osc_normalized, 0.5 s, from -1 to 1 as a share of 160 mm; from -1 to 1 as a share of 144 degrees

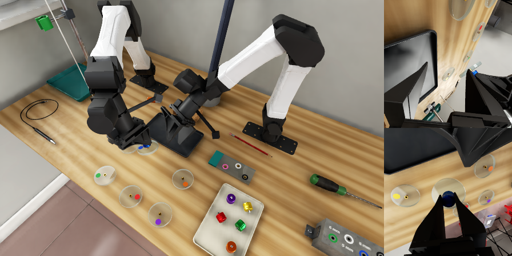R 369 -25 98, 6 27 -96, 7 96 27, 24. L 299 35 57, 70 -33 -64, 65 -10 76, 75. Camera 618 312 634, -53 -35 -77, -54 84 -1

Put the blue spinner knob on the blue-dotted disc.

[-0.037, 0.039, 0.490, 0.099, -0.249, 0.318, 0.63, 0.121, 0.113, 0.223, -0.280, 0.169, 0.109, -1.00]
